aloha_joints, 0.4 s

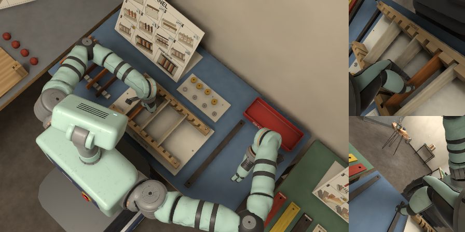R joints 91 89 -86 100 -120 149 -31, 362 -402 1048, 0 1 -100, -100 0 0, 35, tips 13 15 104, 18 63 105, 3 63 106. L joints 67 43 -71 118 100 -102 30, 357 94 874, 1 54 -84, -4 84 54, 1, tips 12 -29 105, 13 -48 106, 6 -38 55. Torso joints 260. Base. Camera 6 -306 2305, 27 18 -95, 67 -74 5
[1.170, 0.743, -1.242, 2.052, 1.740, -1.776, 0.528, 0.02, 0.012, -0.029, 0.105, 0.013, -0.048, 0.106, 0.006, -0.038, 0.055, 1.588, 1.556, -1.508, 1.742, -2.087, 2.601, -0.534, 0.43, 0.013, 0.015, 0.104, 0.018, 0.063, 0.105, 0.003, 0.063, 0.106, 0.260, 0.000, 0.000, 0.000]

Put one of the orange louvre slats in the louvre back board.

[1.170, 0.743, -1.242, 2.052, 1.740, -1.776, 0.529, 0.09, 0.012, -0.024, 0.105, 0.012, -0.052, 0.106, 0.006, -0.038, 0.056, 1.588, 1.556, -1.508, 1.743, -2.087, 2.601, -0.534, 0.44, 0.012, 0.015, 0.104, 0.018, 0.063, 0.105, 0.003, 0.064, 0.106, 0.260, 0.000, 0.000, 0.000]
